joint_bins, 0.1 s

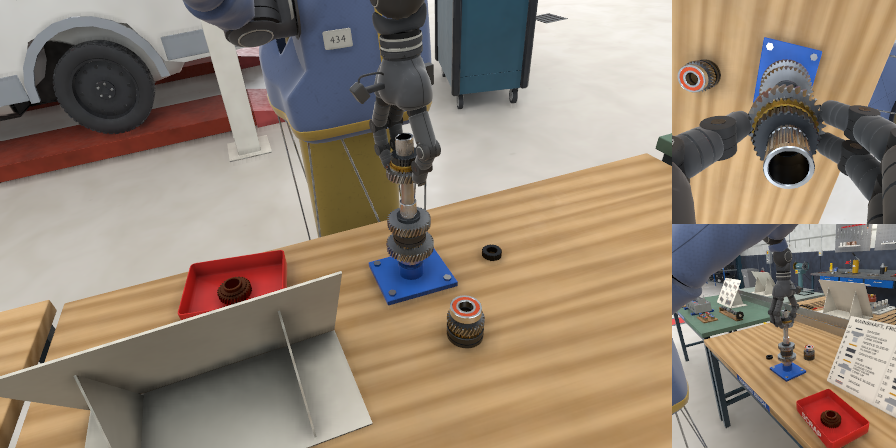R joints 127 27 -112 122 -69 24 -6, 612 -57 255, 1 0 -100, -98 -17 -1, 55, tips 0 -39 176, 15 39 178, -15 39 178. Torso joints 609. Base. Camera 1253 -279 631, -81 11 -58, 23 96 -13

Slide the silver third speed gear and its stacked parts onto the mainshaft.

126 128 127 128 129 126 128 68 128 128 128 128 127 128 128 128 128 128 128 128 128
